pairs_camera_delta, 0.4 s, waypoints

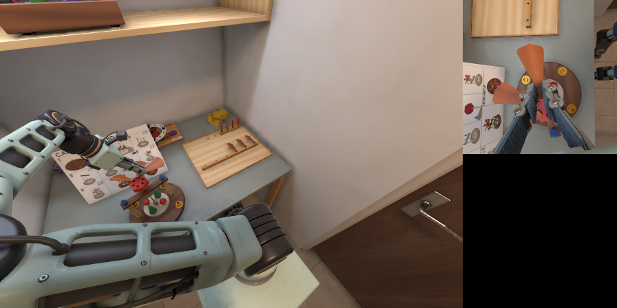R -357 61 605, 23 43 87, 73 52 -45, 11. Base. Camera 789, 0 -67 -74

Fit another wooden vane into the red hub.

position x=-6 y=+5 z=-2 rotation rx=-0.3 ry=-0.1 rz=+0.1 grip=-3
